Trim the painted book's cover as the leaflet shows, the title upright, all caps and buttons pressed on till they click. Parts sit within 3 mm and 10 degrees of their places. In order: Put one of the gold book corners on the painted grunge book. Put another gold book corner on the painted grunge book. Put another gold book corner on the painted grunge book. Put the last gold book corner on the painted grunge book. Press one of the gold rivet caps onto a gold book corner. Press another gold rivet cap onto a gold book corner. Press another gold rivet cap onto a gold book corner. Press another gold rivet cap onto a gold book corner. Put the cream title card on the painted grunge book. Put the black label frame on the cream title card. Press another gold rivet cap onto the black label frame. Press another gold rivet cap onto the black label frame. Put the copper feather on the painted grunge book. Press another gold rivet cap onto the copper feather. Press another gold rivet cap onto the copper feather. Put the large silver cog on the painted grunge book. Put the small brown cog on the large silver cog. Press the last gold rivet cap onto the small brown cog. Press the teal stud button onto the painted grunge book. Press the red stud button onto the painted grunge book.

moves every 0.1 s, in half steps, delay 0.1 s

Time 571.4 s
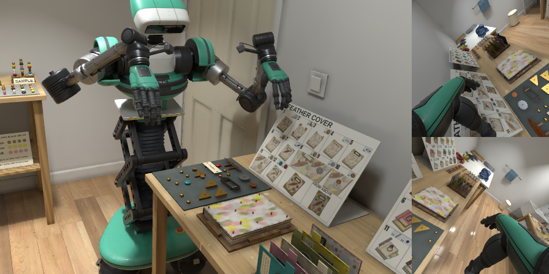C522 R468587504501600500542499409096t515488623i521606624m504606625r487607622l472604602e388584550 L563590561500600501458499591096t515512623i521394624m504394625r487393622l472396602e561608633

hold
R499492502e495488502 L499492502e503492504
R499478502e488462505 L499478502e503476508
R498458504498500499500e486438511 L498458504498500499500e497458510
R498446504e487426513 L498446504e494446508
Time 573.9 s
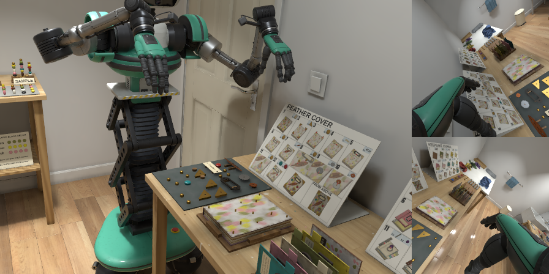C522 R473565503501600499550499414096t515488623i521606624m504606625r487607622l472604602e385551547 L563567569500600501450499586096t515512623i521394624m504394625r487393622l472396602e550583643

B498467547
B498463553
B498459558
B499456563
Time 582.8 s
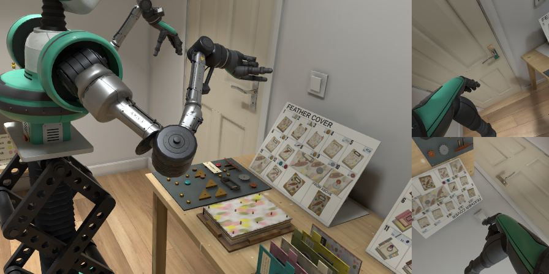C522 R549567519595524482507542591071t515488623i516606624m506543575r490540566l479539560e487591441 L468567641499600500418499443096t515512623i521394624m504394625r487393622l472396602e395583623

R494628504548542582500e472570555
R492614512546542573500e469564554
R487604516543542566500
R482594518536540561500
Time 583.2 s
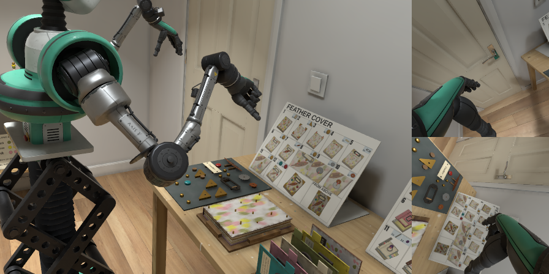C522 R545595519559577476519516597071t515488623i516606624m506543575r490540566l479539560e481604451 L469567641499600500418499443096t515512623i521394624m504394625r487393622l472396602e395583623

R478586518530536556500
R476576517526532551500
R476568517522528545500e467532535
R475558514516524539500
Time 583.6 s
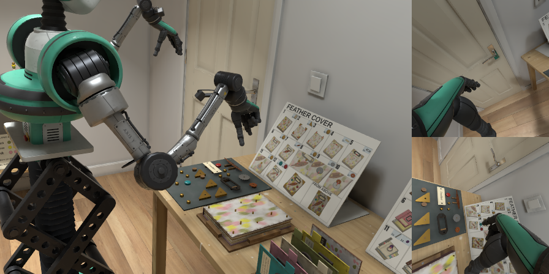C522 R540611523523596484537507593071t515488623i516606624m506543575r490540566l479539560e476610457 L468567641499600500418499443096t515512623i521394624m504394625r487393622l472396602e395583623

R476548512512520533500
R481536511512518526500
R485528508508514520500
R491518504504508513500
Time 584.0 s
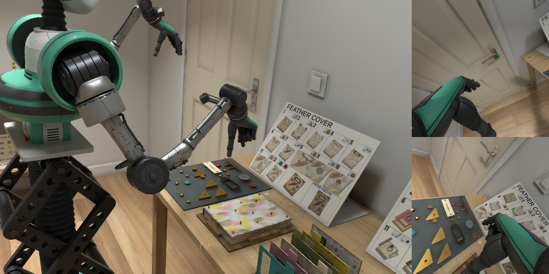C522 R534623526495600494550508586071t515488623i516606624m506543575r490540566l479539560e470615462 L468567641499600500418499443096t515512623i521394624m504394625r487393622l472396602e395583623

R495508502
R497502501
R500500500500500500500
hold
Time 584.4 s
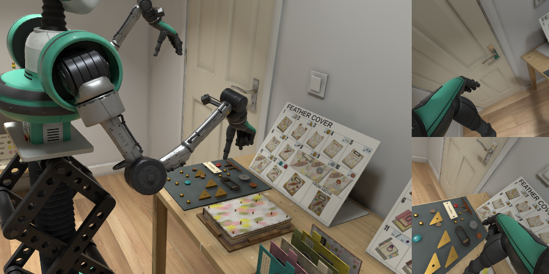C522 R532625527491599495552509585071t515488623i516606624m506543575r490540566l479539560e469615463 L468567641499600500418499443096t515512623i521394624m504394625r487393622l472396602e395583623

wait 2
R498498499t500502501i500498501
R498496499500502500500t500507501i500493501
R498496499500506500500t500512501i500489501
R499496497498510499500t500514501i500488501
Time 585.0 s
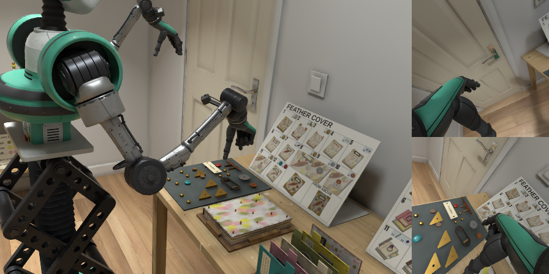C522 R532624527491599495553509585066t515491624i516600625m506543575r490540566l479539560e469615463 L468567641499600500418499443096t515512623i521394624m504394625r487393622l472396602e395583623

R497498496499516497500i499487492
R496502496499522497500i500487487
R494508495499532497500t500501497i501488483
R491516491497540496500t500504494i501490489
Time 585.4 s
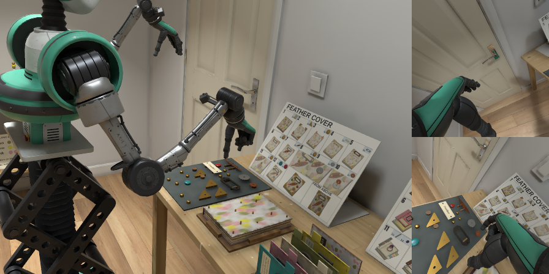C522 R532624526492600496563509577044t515504625i515582616m506543575r490540566l479539560e466617463 L468567641499600500418499443096t515512623i521394624m504394625r487393622l472396602e395583623

R491522491498548495500t500510486i500497495
R489528490498550495500t500511484i500497499
R489534490498552495500t500510487i500498500
R489540490498554495500t500502500i501496499m500500499l500500499
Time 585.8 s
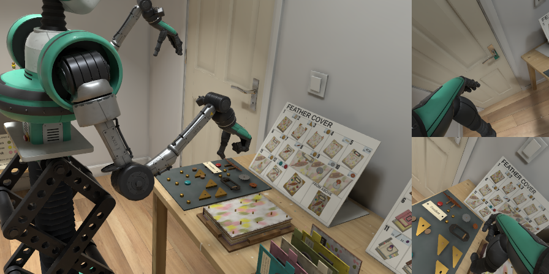C522 R530629524494600497586507551029t516515610i516576608m506543575r490540566l479539560e458621463 L468567641499600500418499443096t515512623i521394624m504394625r487393622l472396602e395583623

R489546490500556496500t500506502i502489497m500500497r500500498l500500498
R489548490499556497500t501502498i500499500m500500499r500500499l500500499e462512508
R489550490499552497500t500500496m500500501r501500500e476506499
R491550491499550497500t500498496r500500501l500500501e489502490
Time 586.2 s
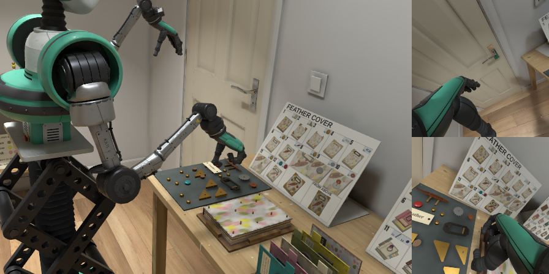C522 R528639522496600498599505513021t516520609i517569607m506543573r490540565l479539559e450623464 L468567641499600500418499443096t515512623i521394624m504394625r487393622l472396602e395583623

R491552491499546497500t500500499m500500501e493502492
R493550492499542497500i500501500e489504504
R494544495499532497500e487504509
R496536498501522498500t500501500e496500500
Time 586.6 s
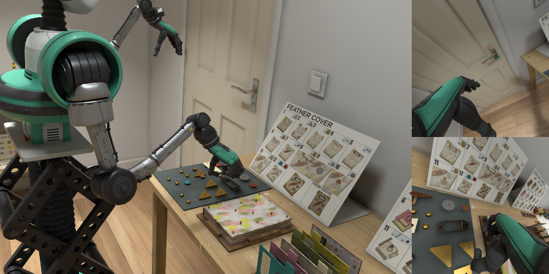C522 R526649520498600499598502481023t516520607i517573608m506543574r490540566l478539560e448624464 L468567641499600500418499443096t515512623i521394624m504394625r487393622l472396602e395583623

R496528498500514500500e504498491
R499524497500508500500e507498490
R499518497500504500500e504498493
R501512498500502500500
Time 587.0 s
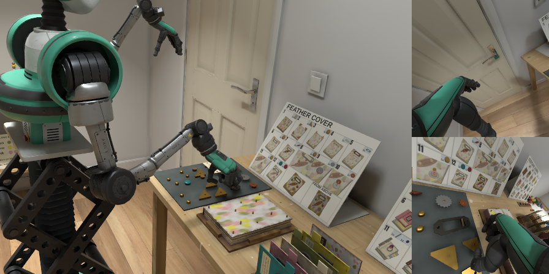C522 R526655520498600499596502472023t516520607i517573608m506543574r490540566l478539560e448624463 L468567641499600500418499443096t515512623i521394624m504394625r487393622l472396602e395583623

R500506500
hold
hold
hold
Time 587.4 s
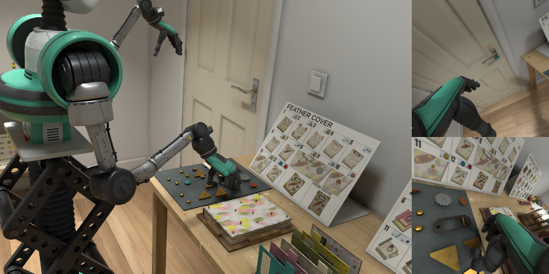C522 R526656520498600499596502471023t516520607i517573608m506543574r490540566l478539560e448624463 L468567641499600500418499443096t515512623i521394624m504394625r487393622l472396602e395583623

hold
R497500501
R495504502503502499500
R495510502
R498516499
R498520499
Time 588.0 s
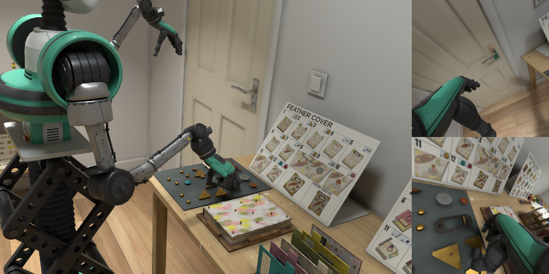C522 R525658520499600500596501471023t516520607i517573608m506543574r490540566l478539560e447624463 L468567641499600500418499443096t515512623i521394624m504394625r487393622l472396602e395583623

R498518499
R500514500
R500508500
hold
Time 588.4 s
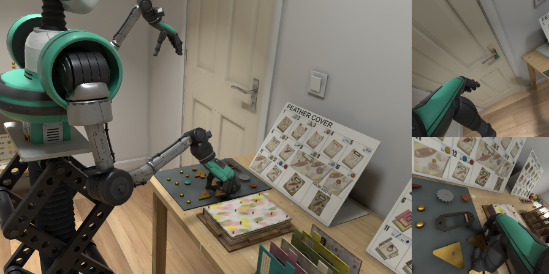C522 R525661520499600500596501471023t516520607i517573608m506543574r490540566l478539560e446624462 L468567641499600500418499443096t515512623i521394624m504394625r487393622l472396602e395583623

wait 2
Rt501505500i501495500
hold
Rt501505500i501495500
Ri500495500
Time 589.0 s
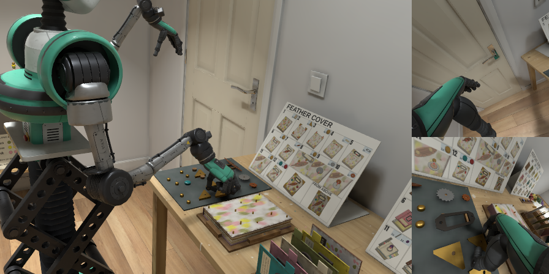C522 R525661520499600500596501471017t517524607i517569608m506543574r490540566l478539560e446624462 L468567641499600500418499443096t515512623i521394624m504394625r487393622l472396602e395583623

R500500500t500501499i500497499
Rt500506497i501492496m500500497r500500497l501501498
Rt500512495i502488494
Rt501513495i502487494m500500497r500500497l501501497
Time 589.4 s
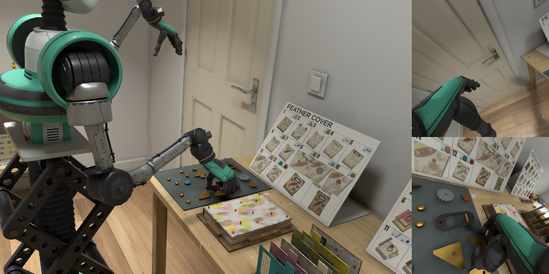C522 R525661520499600500596501471017t517523607i517569608m506543573r490540565l479539559e446624462 L468567641499600500418499443096t515512623i521394624m504394625r487393622l472396602e395583623

R500494500t501515495i503485494m500500497r500500497l501500498
R500482500m500500497r500500497l500500498
R499462497500494500500t501515494m500500497r500500497l500500498
R498444495500486500500m500500497r500500497l500500498
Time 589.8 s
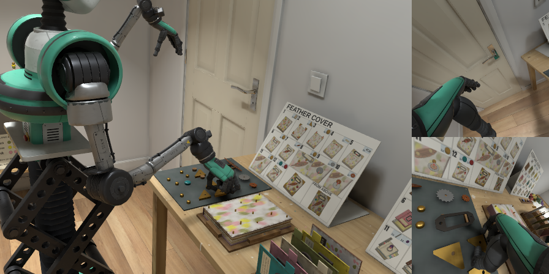C522 R525660520499600500596501470017t517523607i518568608m506543570r490540562l479540556e447624462 L468567641499600500418499443096t515512623i521394624m504394625r487393622l472396602e395583623

R496444489500474500500
R492460485500456500500m500500497r500501497l500501498
R491478478500436500500
R488490471501422498500i502485493m500500497l500501498e506466391
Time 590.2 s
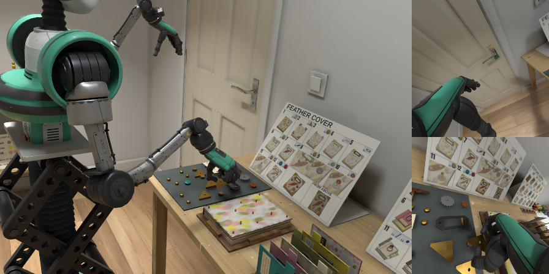C522 R524650518498600500600502495017t517524607i518568608m506544566r490541558l478540553e448622452 L468567641499600500418499443096t515512623i521394624m504394625r487393622l472396602e395583623

R488496467503414499500
R488498467503412499500m500501498r500501499l500501498
R487498469503412499500
R487498469503410499500
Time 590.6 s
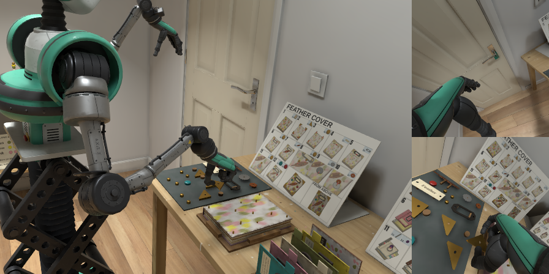C522 R521649511499600500585501553017t517524607i518568608m506544563r490541557l478541551e451610429 L468567641499600500418499443096t515512623i521394624m504394625r487393622l472396602e395583623

R489498468502410501500t502515494r499501499e540420429
R489498468502412501500e543428450
R489500468503414499500e540442469
R490500466501412498500e540458487
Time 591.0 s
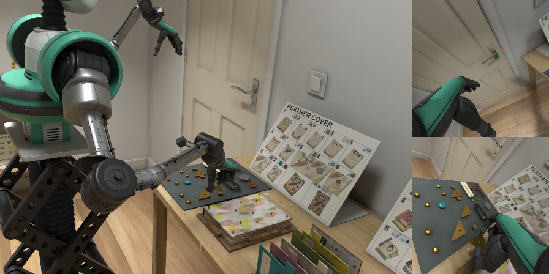C522 R518649505499600500536501593018t517523607i518568608m506545563r490542556l478542551e459595417 L468567641499600500418499443096t515512623i521394624m504394625r487393622l472396602e395583623

R490500466500412500500e541472503
R490500466502412501500e542484514
R490502466502412501500e542492523
R488502467500410500500
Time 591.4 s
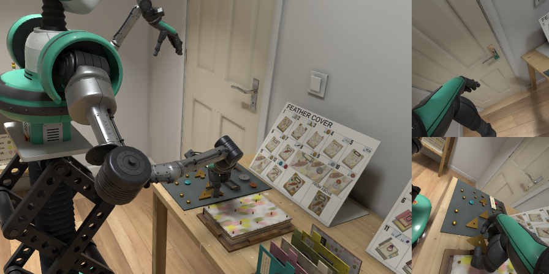C522 R516649499499600500482500598018t517523607i518568608m506545563r489542556l478542551e465591418 L468567641499600500418499443096t515512623i521394624m504394625r487393622l472396602e395583623

R488500467499410502500
R488500467499412502500
R489500468500418500500
R489502472498426499500
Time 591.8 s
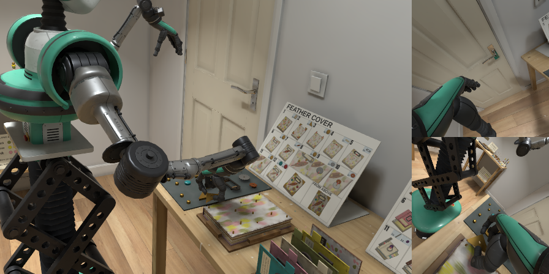C522 R513649492499600501422498563018t517523607i518568608m506545563r489542556l478542551e475590425 L468567641499600500418499443096t515512623i521394624m504394625r487393622l472396602e395583623

R491502478497442501500
R494504486497462501500
R497508492497480501500
R497512496
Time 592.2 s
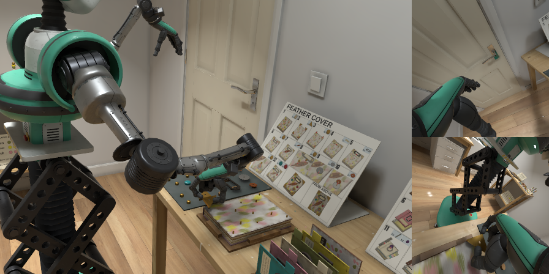C522 R512649488499600501405499533018t517523607i518568608m506545563r489542556l478542551e478591428 L468567641499600500418499443096t515512623i521394624m504394625r487393622l472396602e395583623

R499512497500498500500
hold
R500502500
hold
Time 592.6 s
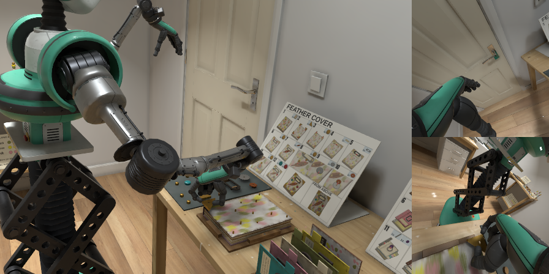C522 R512651487499600500404499529018t517523607i518568608m506545563r489542556l478542551e478591428 L468567641499600500418499443096t515512623i521394624m504394625r487393622l472396602e395583623

hold
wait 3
R500500500493498501500
R503502499488498501500
R503504499491498500500
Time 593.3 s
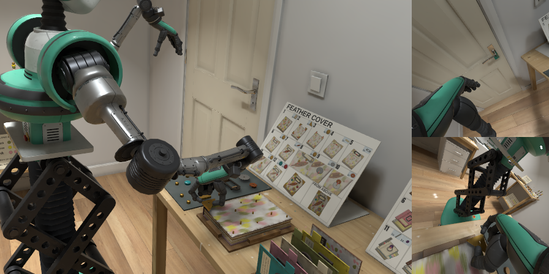C522 R512652487498600496404499528018t517523607i518568608m506545563r489542556l478542551e479592430 L468567641499600500418499443096t515512623i521394624m504394625r487393622l472396602e395583623

R501508498496500500500
R500510500
R500512500
R500510500
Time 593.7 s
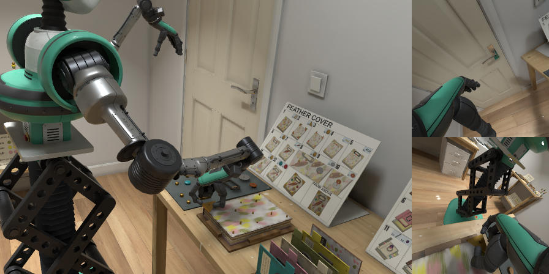C522 R512653487498600494404500528018t517523607i518568608m506545563r489542556l478542551e479593431 L468567641499600500418499443096t515512623i521394624m504394625r487393622l472396602e395583623

hold
R498502499
hold
hold
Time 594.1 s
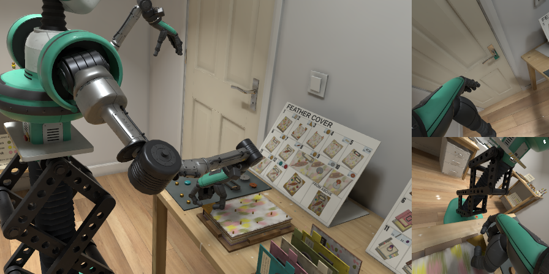C522 R512655487498600494404500528018t517523607i518568608m506545563r489542556l478542551e479593431 L468567641499600500418499443096t515512623i521394624m504394625r487393622l472396602e395583623

hold
Rt501508498i501492497
Rt499500500i500499500
Rt500499500i500501500
Rt500498500i500502500
Rt500497500i500503500
